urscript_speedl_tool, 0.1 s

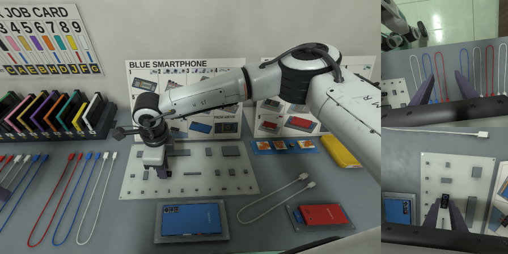R -87 498 277, 1 100 0, 3 0 100, 27. L -437 363 141, 0 100 0, -100 0 -6, 60. Base. Camera 530, 0 73 69, 100 0 0

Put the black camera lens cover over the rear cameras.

speedl(in_tool([0.000, 0.000, 0.000, 0.00, 0.00, 0.00]), a=5) # right
rq_move(202) # right
speedl(in_tool([0.000, 0.000, 0.000, 0.00, 0.00, 0.00]), a=5) # left
rq_move(136) # left
set_base([0.000, 0.000, 0.00])
